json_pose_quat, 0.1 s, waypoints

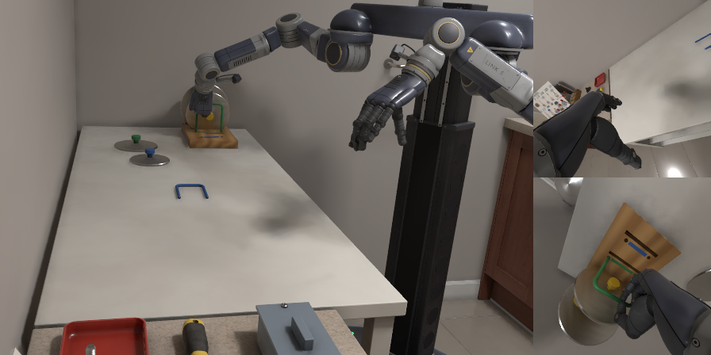R 152 -767 128, -52 -83 -19, 12 14 -98, 0, tips 18 38 105, 19 53 108, 6 45 63, -10 43 56, -22 42 51. L 455 182 237, 0 1 -100, -95 30 0, 96, tips 15 12 123, 21 -106 124, 4 -106 125, -13 -107 122, -28 -104 102. Base. Camera 1413 822 487, -68 -67 -29, -72 69 7
{"right": {"position": [0.152, -0.767, 0.128], "rotation": [0.167, -0.224, -0.737, 0.615], "gripper": 0.000, "thumb": [0.018, 0.038, 0.105], "index": [0.019, 0.053, 0.108], "middle": [0.006, 0.045, 0.063], "ring": [-0.010, 0.043, 0.056], "little": [-0.022, 0.042, 0.051]}, "left": {"position": [0.455, 0.182, 0.237], "rotation": [0.001, -0.592, 0.806, 0.002], "gripper": 0.096, "thumb": [0.015, 0.012, 0.123], "index": [0.021, -0.106, 0.124], "middle": [0.004, -0.106, 0.125], "ring": [-0.013, -0.107, 0.122], "little": [-0.028, -0.104, 0.102]}, "base": [0.000, 0.000, 0.000]}

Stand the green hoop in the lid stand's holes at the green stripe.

{"right": {"position": [0.152, -0.766, 0.121], "rotation": [0.170, -0.219, -0.741, 0.612], "thumb": [0.018, 0.052, 0.098], "index": [0.024, 0.035, 0.091], "middle": [0.006, 0.043, 0.064], "ring": [-0.010, 0.044, 0.056], "little": [-0.021, 0.042, 0.051]}, "left": {"rotation": [0.002, -0.594, 0.805, 0.001]}}
